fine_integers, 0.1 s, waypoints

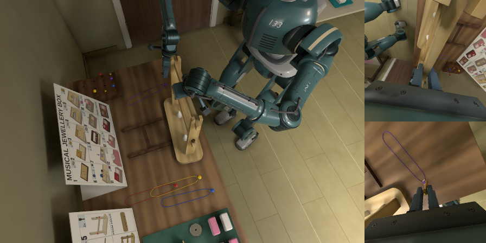R 433 -226 76, 26 5 -96, -55 -81 -19, 13. L 509 52 328, -11 -42 -90, 95 -32 3, 14. Base. Camera 796 449 1097, -24 -36 -90, -81 58 -2
43279,-22591,7554,-28541,9021,-3596,1294,50907,5153,32769,22876,16382,-4992,1366,0,0,0

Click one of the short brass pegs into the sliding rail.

46609,-26533,6779,-29567,8560,-2595,667,50902,5302,31182,22858,16806,-5001,48,-25,-37,4
